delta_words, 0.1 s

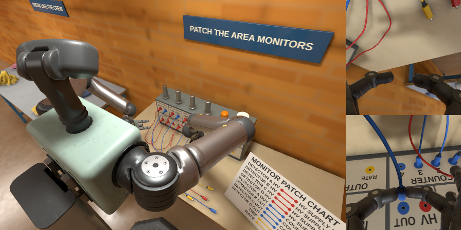R 90 910 774, 29 82 50, -82 -5 57, 8, tips 0 -16 128, 23 78 145, 0 10 132, -23 77 145. L -344 919 887, -9 82 57, -97 6 -24, 26, tips 0 23 128, 23 -99 132, 0 -21 131, -23 -101 131. Base. Camera 1071, -6 68 73, 100 9 0

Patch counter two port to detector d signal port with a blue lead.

R right 1 down 1 tipaway 0 close 8t500509493i500500500m500488494r500500500 L left 2 away 1 tipaway 0 open 1t500499500i500496497m500500500r500497498 B500500500
